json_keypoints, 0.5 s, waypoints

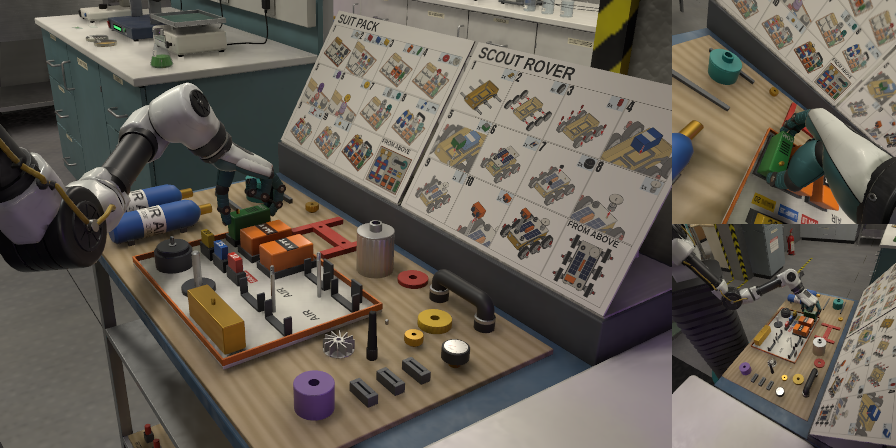R 531 -387 48, 1 -1 -100, 63 -77 1, 64, tips 14 7 125, 23 86 126, 6 86 125, -11 43 56, -22 42 51. Base. Camera -563 -661 535, 90 10 -42, 11 -99 0
{"arm": {"points": [529.4, -385.8, 167.9, 504.1, -354.1, 47.5, 557.1, -419.0, 48.4], "thumb": [14.2, 7.1, 124.6], "index": [23.2, 85.6, 125.5], "middle": [5.8, 86.0, 125.3], "ring": [-10.5, 43.1, 55.7], "little": [-22.0, 41.8, 50.7]}, "base": [0.0, 0.0, 0.000]}

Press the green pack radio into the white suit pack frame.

{"arm": {"points": [528.9, -388.3, 160.9, 509.0, -360.8, 40.8, 552.6, -414.4, 41.1], "thumb": [16.9, 43.9, 117.7], "index": [21.9, 65.5, 123.5], "middle": [5.5, 67.0, 121.3], "ring": [-10.7, 43.4, 55.3], "little": [-21.3, 41.0, 51.4]}, "base": [0.0, 0.1, 0.000]}
